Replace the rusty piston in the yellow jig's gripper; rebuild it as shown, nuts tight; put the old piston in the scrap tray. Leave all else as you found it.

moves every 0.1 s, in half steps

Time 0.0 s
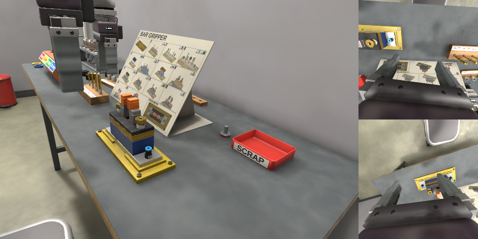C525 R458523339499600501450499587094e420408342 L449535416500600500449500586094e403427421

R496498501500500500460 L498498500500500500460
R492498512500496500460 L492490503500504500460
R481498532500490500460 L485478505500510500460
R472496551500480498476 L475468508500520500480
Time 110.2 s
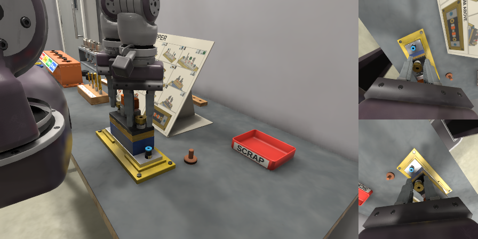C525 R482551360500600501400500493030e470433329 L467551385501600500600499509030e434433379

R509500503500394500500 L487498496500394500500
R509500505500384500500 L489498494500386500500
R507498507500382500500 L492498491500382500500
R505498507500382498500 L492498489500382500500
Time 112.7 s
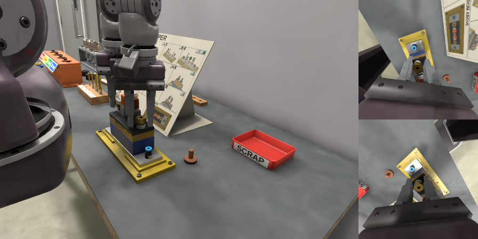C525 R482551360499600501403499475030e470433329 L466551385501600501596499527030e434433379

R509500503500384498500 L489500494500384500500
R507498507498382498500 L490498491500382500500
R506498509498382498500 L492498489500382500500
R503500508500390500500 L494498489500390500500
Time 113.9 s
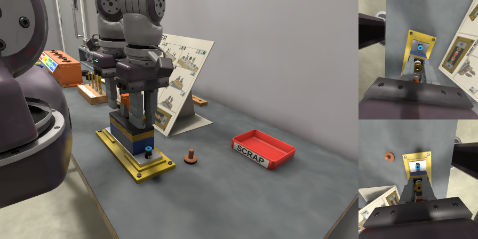C525 R484551360499600501418500442022e471433329 L465551385501600500580499560024e433433379

R487498496500616500500 L509498503500618500500
R487498498500610500500 L508498501500610500500
R490498500502570500500 L506498501500568500500
R496498501502520500510 L502498500500520500510
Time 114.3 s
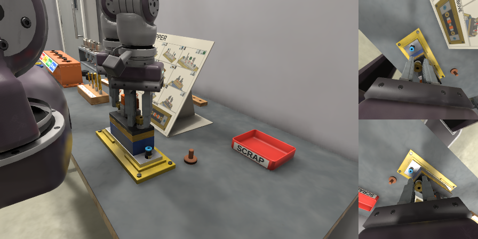C525 R482551360500600501401500512022e469433329 L467551385501600500600499491024e434433379

R500498500500478500508 L498498500500478500506
R504498499500446500500 L494498499500446500500
R506500501500416500500 L489500498500416502500
R509500503500394500500 L489498496500394500500
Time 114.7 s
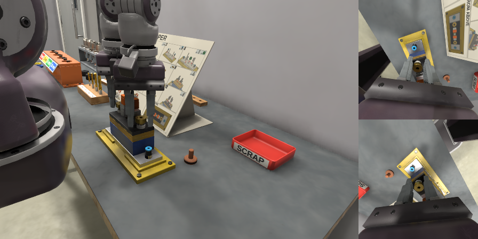C525 R482551360500600501401500485030e470433329 L466551385501600500598499517030e434433379

R509498505500384500500 L489498494500384500500
R507498505500382500500 L490498491500382500500
R505500507500382498500 L492500489500382500500
R503500508500390498500 L494500489500390500500
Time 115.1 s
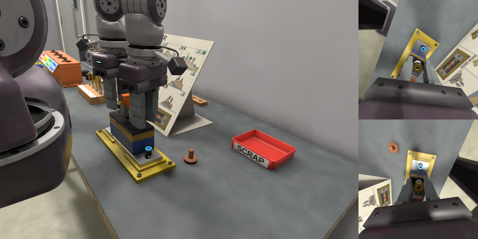C525 R484551361499600500448500415030e471434330 L464551384501600500550499587030e433432378

R501498506500430500500 L497498492500432500500
R500498502500480500470 L497498496500482500470
R499498496500524500500 L498498500500522500500
R497498494500554500500 L501500504500552502500
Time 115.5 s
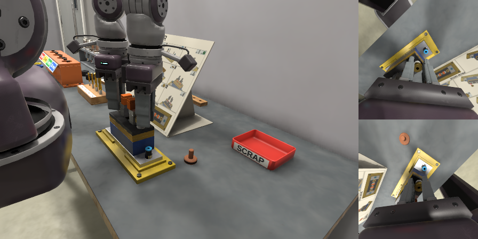C525 R484551362498600500479499402022e472434331 L464551383501600500518499598024e433432378

R494498491500584498500 L501500506500584502500
R492498491500606500500 L503500508500608500500
R490498491502616500500 L507500507500616500500
R489498494502618500500 L509500505500616500500
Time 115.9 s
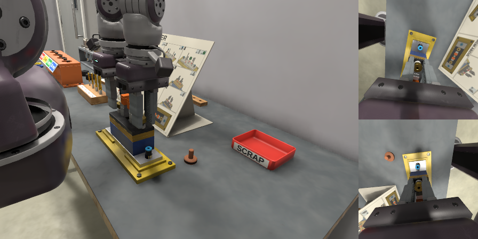C525 R483551360500600500419500442022e471433330 L465551385500600501580499560024e434433379

R487498496502618502500 L509500503500618500500
R487498498502610502500 L510500500500610500500
R492498499502568502500 L506500499500568500500
R496498499500520500510 L502500500500520500510
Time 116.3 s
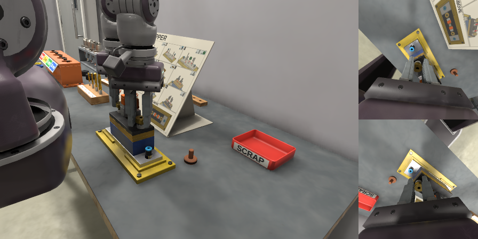C525 R482551360500600501401500511022e470433329 L467551385501600500600499491024e435433379

R500498498500478500508 L498500498500478500506
R502498500500446500500 L494500499500448500500
R506498501500416500500 L489498498500416500500
R509498503500394500500 L487498496500392500500
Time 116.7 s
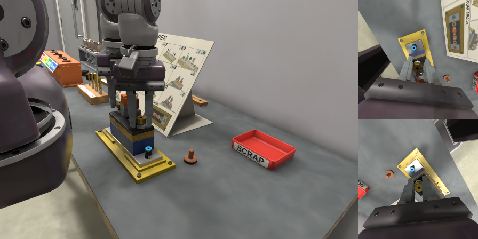C525 R483551360500600501403500475022e470433329 L466551385501600500596499527030e434433379

R507498505500384500500 L489498494500384500500
R507500505500382500500 L490498491500382500500
R505500507500382498500 L492498489500384500500
R503498508500390498500 L494500489500390500500
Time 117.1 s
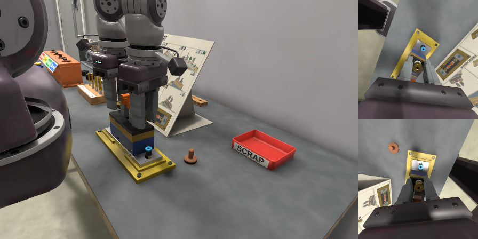C525 R484551361499600500448500415030e471434330 L464551384500600501550499587030e433432378

R501498506500432498500 L497500492500432500500
R500500502500480500470 L497498496500480500470
R499500496500522500500 L498498500500522500500
R497498494500554500500 L499498504500554500500
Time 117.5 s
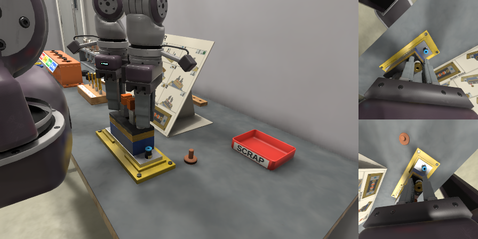C525 R484552362499600500479499402024e472434331 L464551383500600501518499598024e433432378

R494498491502584500500 L501498506500584500500
R492498491502606500500 L503498508500606500500
R490498491500616500500 L505498507500616500500
R488498492500616500500 L507498505500618500500
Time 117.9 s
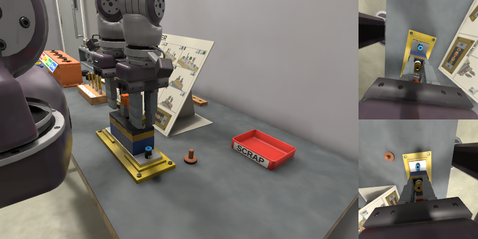C525 R483552360499600500419500442024e471433330 L465551385501600500580499560024e434433379

R487498496502618500500 L509498503500618500500
R487498498502610500500 L508498501500608502500
R492498499502568500500 L506498499500568500500
R496498499 L502498500500526500500
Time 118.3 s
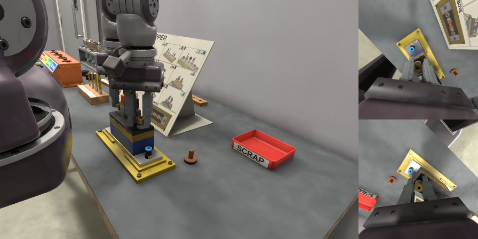C525 R482552360500600500400500509024e470433330 L467551385501600500600500494024e435433379

hold
R498498498500500500500
hold
hold
R500498498500474500510 L496498501500472500510
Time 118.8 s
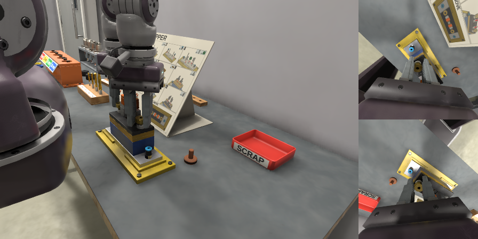C525 R482552360500600501401500511025e470433329 L467551385500600500600500491024e435433379

R504498499500444500506 L494498499500442500506
R506498501500416500500 L491498497500414500500
R509498503500394500500 L489500496500394500500
R509498505500384500500 L489500494502384500500
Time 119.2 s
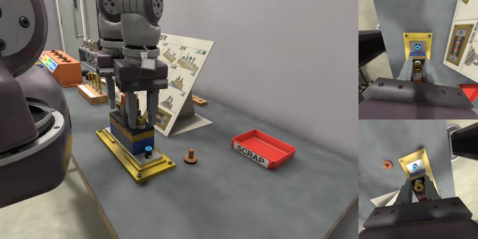C525 R483551360499600501411500455034e471433330 L465551385501600500588499547030e434433379

R507500507500382498500 L490498491502382500500
R505500507500382498500 L492498489500382500500
R503498508500390498500 L494498489500392500500
R503498506500432500500 L495498493500432500500
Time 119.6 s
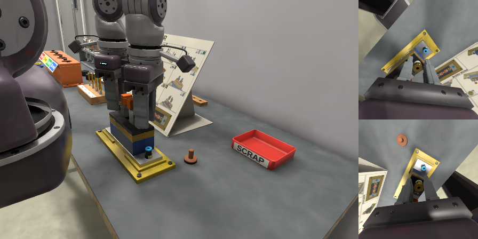C525 R484552362499600500477500403030e471434331 L464551383500600501521499598030e433432378

R500498500500480500470 L497500496500480500470
R497498496500522500500 L500500502498522500500
R497498494500554500500 L501500504498554500500
R494498491500586500500 L503500506500584500500
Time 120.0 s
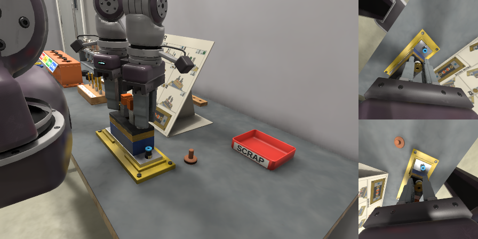C525 R484552361499600500460500408024e472434331 L464551384500600500538500593024e433432378

R492498491500608500500 L505500507500606500500
R490498491502616500500 L507500507500616500500
R489498494502616500500 L509500505500618500500
R487498496502618502500 L511500502500618500500
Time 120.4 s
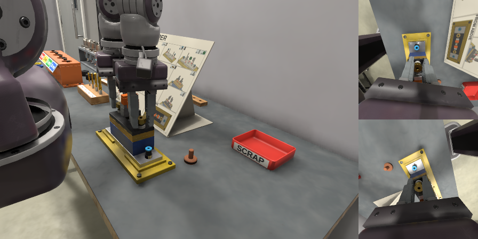C525 R483552360500600500408500461024e470433330 L465551385501600500591499541024e434433379

R487498498502610502500 L510500500500610500500
R492498499502568500500 L506500499500568500500
R496498501500520500510 L502500498500520500510
R500498500500478500507 L498500498500478500506
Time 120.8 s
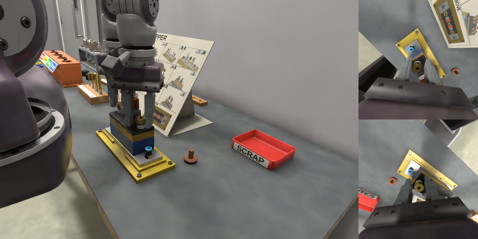C525 R482552360500600500401500512034e470433330 L467551385501600500600499490034e435433379

R502498500500448500500 L494500499500448500500
R506498499500418500500 L489498498500416500500
R509500503500394500500e504504497 L487498496500392500500
R509500505500384500500e504506497 L489498494500384500500e493502497
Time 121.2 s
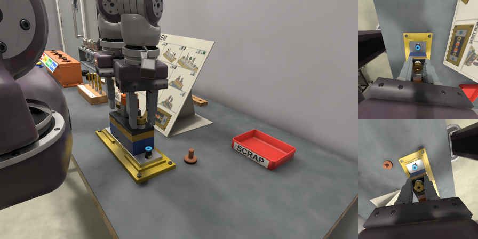C525 R483552360499600501416499446031e470433329 L465552385501600500582499557030e434433379

R507498505500382500500 L490498491500384500500
R505498507500382498500 L492498489500382500500
R503500508500390498500 L494500489500390500500
R503500506500432500500 L497500492500432500500
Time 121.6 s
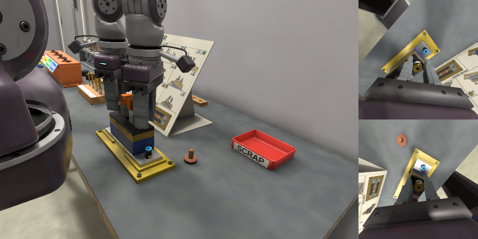C525 R484552362499600500483500402031e471434330 L464552383500600501515499599030e433433378

R500498502500480500470 L499498496500480500470
R497498496500522500500 L500498502500522500500
R497498494500554500500 L501498504500554500500
R495498493502584500500 L501498506500584500500
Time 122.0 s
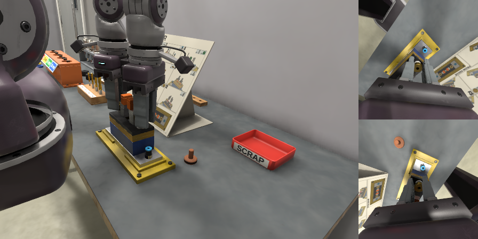C525 R484552361499600500460499408024e471434330 L464551384500600501538499593024e433433378

R492498491502606500500 L503498508500606500500
R490498491500616500500 L505498507500616500500
R489498494500618500500 L507498505500618500500
R487498496502618500500 L509498503500618500500
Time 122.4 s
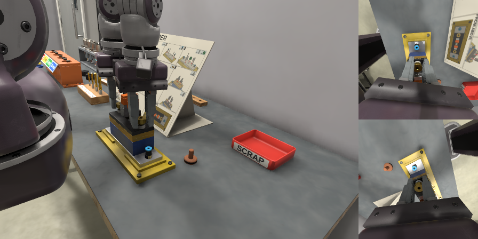C525 R483552360500600500408500461024e470434329 L465551385501600500591499541024e434433379

R487498498502610502500 L510498500500610500500
R492498499502568502500 L506498499500568500500
R496498501500520500510 L502498500500520500510
R500498500500478500507 L498498498500478500506
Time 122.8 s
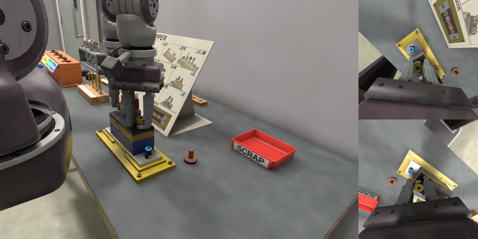C525 R482552360500600500400500509031e469434329 L467551385501600500600499493034e434433379

R502498500500446500500 L494498499500446500500
R506498499500416500500 L489500498500416500500
R508498501500394500500 L489500496500394500500
R509498505500384500500 L489498494500384500500
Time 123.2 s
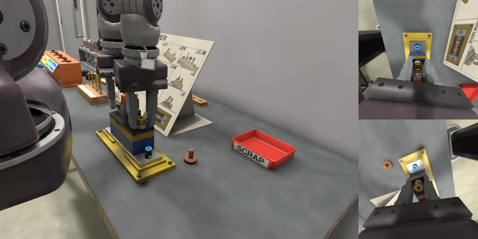C525 R483552360499600501416500445031e470434329 L465551385501600500583499556030e433433379

R509500507500382500500 L490498491500382500500
R506500509500382498500 L492500489500382500500
R503498508500390498500 L494500489500390500500
R501498504500432500500 L497498492500432500500
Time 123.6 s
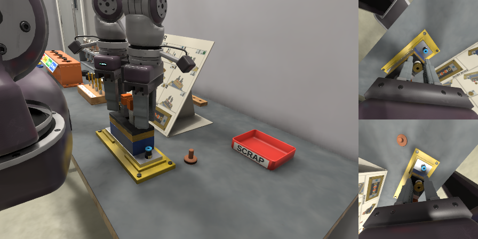C525 R484552362499600500483500401031e471434330 L464552383501600501515499599030e433433378

R500498502500480500470 L497498496500480500470
R500498498500522500500 L498498502498522500500
R497498494500554500500 L499500504498554502500
R495498493502584500500 L501500506500584502500
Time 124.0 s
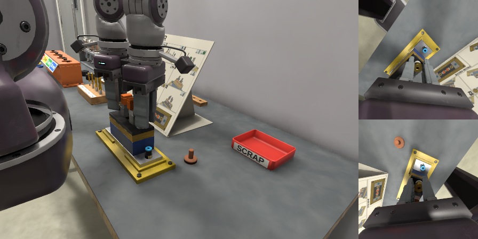C525 R485552362499600500468499405023e471434330 L464551383500600500530500595024e433433378

R492498491502606500500 L503500508500608500500
R488498492500616500500 L505500507500618500500
R487498494500620500500 L507500505500618500500
R487498496500618502500 L509500503500616500500
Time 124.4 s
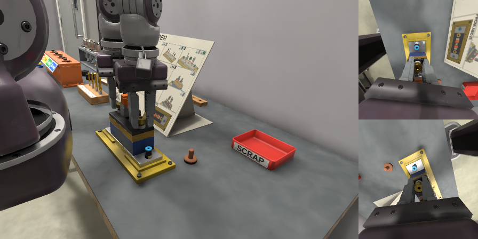C525 R483552360500600500404500472022e470434329 L466551385501600501595499530024e434433379

R487498498502610502500 L510500500500610500500
R492498499502568502500 L506500499500568500500
R496498501502524502500 L502500500500524500500
R498498500500504500500
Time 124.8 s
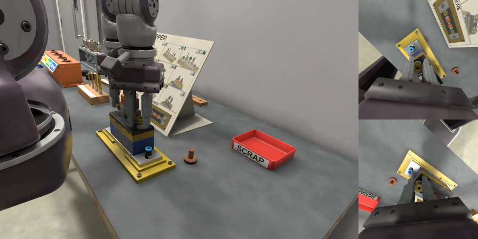C525 R481552360500600501401500513022e469433329 L467551385501600500599499489024e434433379

hold
hold
R500498500500474500510 L496500499500474500510
R504498501500444500508 L494500499500444500506
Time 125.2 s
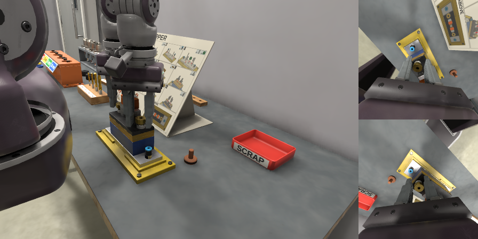C525 R482552360500600501400500506031e470433329 L467552385501600500600499497034e434433379

R506498501500414500500 L491498497500416500500
R508500501500394500500 L489498496500394500500
R509500503500386498500 L489498494500384500500
R507498507500382498500 L490498491500382500500
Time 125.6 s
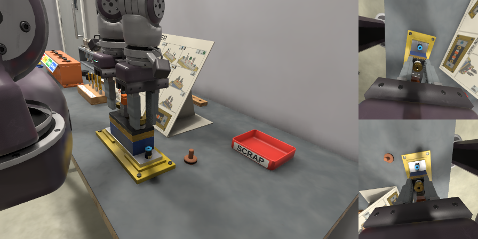C525 R484552361499600501430500428030e471434329 L465551384501600500568499573030e433433379

R506498509500382498500 L492500489500382500500
R503500508500390500500 L494500489500392500500
R501500504500432500500 L497498492500432500500
R500498502500480498470 L498498498500480500470
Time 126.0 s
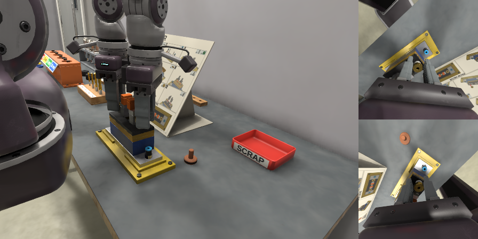C525 R485552362499600500487500401030e471434331 L464552383500600501511499599027e433433378

R500498498500522498500 L498498502500522500500
R497498494500554500500 L499500504500554500500
R494498491502584500500 L501500506500584500500
R492498491502608500500 L503500508500606500500
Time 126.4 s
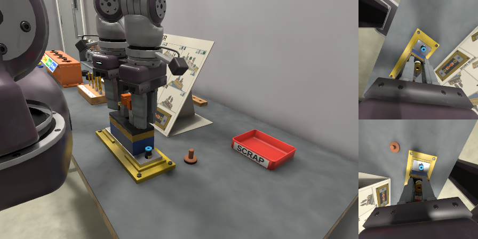C525 R484552361500600500442500418022e471434330 L464552384501600500556499583024e433433378

R490498491500616502500 L507500507500616500500
R489498494502616502500 L507500505500618500500
R487498496502618502500 L509500503500618500500
R487498498502610502500 L508500501500610502500
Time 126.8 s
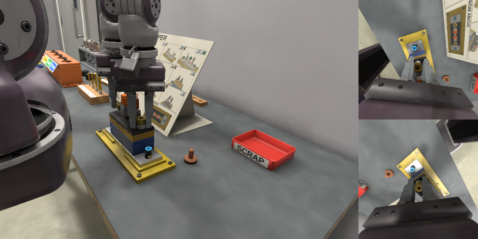C525 R482552360500600501402500483022e470434329 L466552385501600500598499520024e434433379

R492498499500568500500 L506500499500568502500
R496498501500520500510 L502500500500520500510
R500498500500478502508 L498500498500478500506
R502498502500448502500 L493500497500446500500
